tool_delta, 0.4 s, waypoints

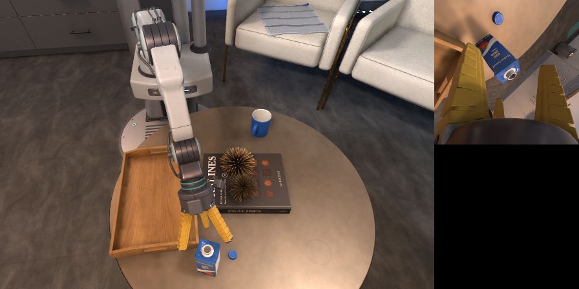R -34 692 275, 19 77 -61, 86 -44 -28, 101. Camera 1258, -1 75 66, 100 1 0

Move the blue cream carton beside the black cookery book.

R517488560500500500500
